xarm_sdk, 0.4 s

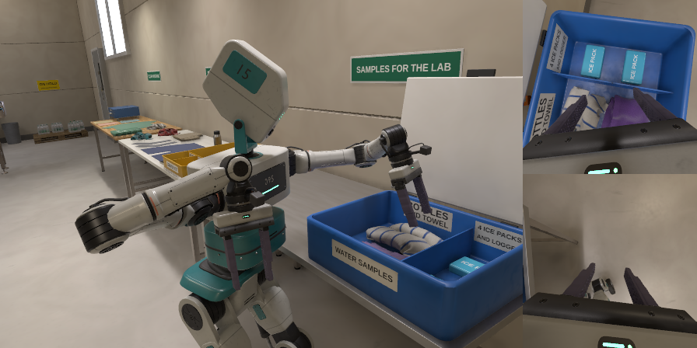R 309 -313 212, 18 -11 -98, -53 -84 0, 69. L 541 233 206, 35 -3 -94, -9 -100 0, 110. Base. Camera 799 -906 687, -58 77 -28, 81 58 -7
right.set_servo_cartesian([308.7, -313.0, 212.0, -179.9, -12.1, -32.4])
right.set_gripper_position(461)
left.set_servo_cartesian([540.7, 233.1, 205.8, -180.0, -20.4, -5.1])
left.set_gripper_position(729)
base.move(0.0, 0.0, 0.0)

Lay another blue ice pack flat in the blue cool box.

right.set_servo_cartesian([308.7, -313.1, 212.1, -179.9, -12.1, -32.4])
left.set_servo_cartesian([480.0, 311.0, 210.1, -179.8, -19.8, 8.0])
base.move(-0.1, 0.0, 0.0)
